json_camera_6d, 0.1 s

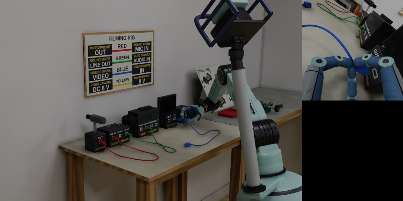R 172 110 2101, -73 40 -55, -66 -19 73, 4, tips 0 -10 133, 9 5 134, -9 4 133. Base. Camera 603, 0 -98 -21
{"arm": {"position": [0.172, 0.110, 2.101], "rotation": [-0.187, -0.894, -0.406, -0.656, -0.194, 0.729], "gripper": 0.004, "thumb": [0.000, -0.010, 0.133], "index": [0.009, 0.005, 0.134], "middle": [-0.009, 0.004, 0.133]}, "base": [0.000, 0.000, 0.000]}

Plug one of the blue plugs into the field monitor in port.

{"arm": {"position": [0.170, 0.109, 2.101], "rotation": [-0.200, -0.904, -0.378, -0.653, -0.164, 0.739], "gripper": 0.000, "thumb": [0.000, -0.009, 0.133], "index": [0.006, 0.004, 0.131], "middle": [-0.007, 0.003, 0.132]}, "base": [0.000, 0.000, 0.000]}
